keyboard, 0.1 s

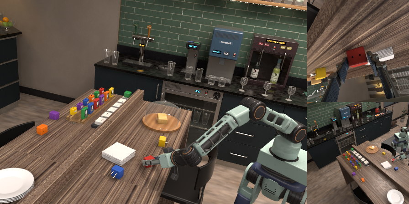R 87 807 1180, -54 57 62, -76 -2 -65, 53. Base. Camera 842, 5 39 92, 99 -12 0

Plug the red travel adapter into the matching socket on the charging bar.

> x40
